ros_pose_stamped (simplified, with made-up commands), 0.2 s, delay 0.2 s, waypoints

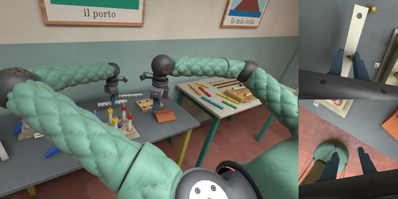R 543 202 212, 0 0 -100, 87 -50 0, 42. L 822 394 73, 1 0 -100, -98 -18 -1, 21. Camera -58 411 651, 82 -23 -53, -21 -97 9
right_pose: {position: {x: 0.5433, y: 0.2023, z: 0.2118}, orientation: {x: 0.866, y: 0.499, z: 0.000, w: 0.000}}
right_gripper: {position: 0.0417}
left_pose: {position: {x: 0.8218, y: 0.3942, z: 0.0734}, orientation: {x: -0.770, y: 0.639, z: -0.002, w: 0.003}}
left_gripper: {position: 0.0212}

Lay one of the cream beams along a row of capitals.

right_pose: {position: {x: 0.5440, y: 0.2021, z: 0.2114}, orientation: {x: 0.866, y: 0.499, z: 0.000, w: 0.000}}
left_pose: {position: {x: 0.7514, y: 0.4014, z: 0.1386}, orientation: {x: -0.762, y: 0.648, z: 0.001, w: 0.002}}
left_gripper: {position: 0.0000}
